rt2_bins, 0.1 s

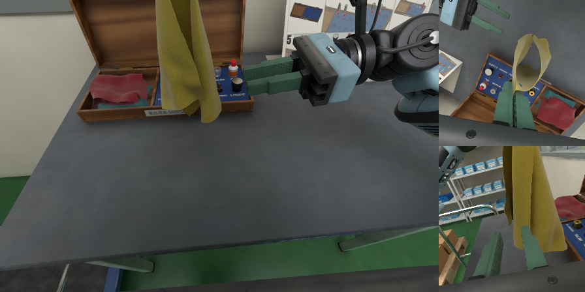R 475 -73 191, 0 99 -17, 100 0 0, 27. L 538 21 343, 4 -20 -98, -23 95 -20, 2. Base. Head -4 53. Camera 231 -5 354, 60 -4 -80, -7 -100 0

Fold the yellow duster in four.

0 128 128 128 128 128 128 193 129 127 128 128 129 120 254 128 128 128 128 128
